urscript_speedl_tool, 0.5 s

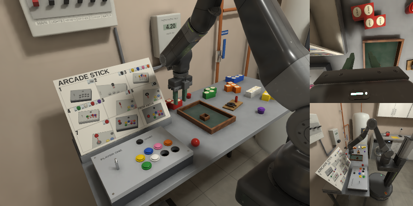R 84 409 799, -5 100 5, 82 1 57, 43. Base. Camera 1305, -4 46 89, 100 9 0

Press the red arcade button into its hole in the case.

speedl(in_tool([0.134, 0.202, 0.016, 0.03, 0.06, -0.50]), a=5)
rq_move(156)
set_base([0.000, 0.000, 0.000])
